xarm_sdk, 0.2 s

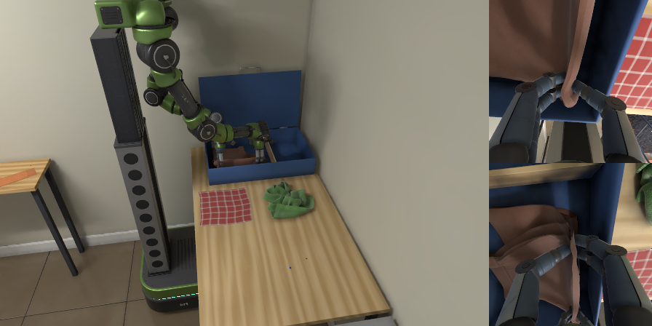R 500 51 885, 0 0 -100, 0 -100 0, 2, tips 0 -7 141, 12 12 145, -12 12 145. L 296 57 885, 0 0 -100, -1 -100 0, 2, tips 0 8 142, 12 -11 146, -12 -10 145. Base. Camera 188 -1441 1963, 13 80 -59, 99 -16 -1
right.set_servo_cartesian([500.1, 50.8, 884.9, 179.8, -0.2, -0.2])
right.set_gripper_position(11)
right.move_thumb(0.0, -6.8, 140.9)
right.move_index(11.5, 11.7, 145.4)
right.move_middle(-11.5, 12.1, 145.4)
left.set_servo_cartesian([296.3, 56.9, 885.4, -180.0, -0.1, -0.4])
left.set_gripper_position(10)
left.move_thumb(0.0, 8.3, 141.7)
left.move_index(11.5, -10.7, 145.6)
left.move_middle(-11.5, -9.9, 145.3)
base.move(0.0, 0.0, 0.0)

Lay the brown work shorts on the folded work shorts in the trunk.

right.set_servo_cartesian([500.0, 51.0, 876.2, 178.8, -0.2, -0.2])
right.set_gripper_position(0)
right.move_thumb(0.0, 8.6, 132.6)
right.move_index(11.5, -4.9, 137.6)
right.move_middle(-11.5, -3.8, 137.6)
left.set_servo_cartesian([296.2, 58.1, 875.9, -180.9, -0.2, -0.3])
left.set_gripper_position(0)
left.move_thumb(0.0, -8.5, 133.2)
left.move_index(11.5, 6.7, 137.4)
left.move_middle(-11.5, 6.6, 137.3)
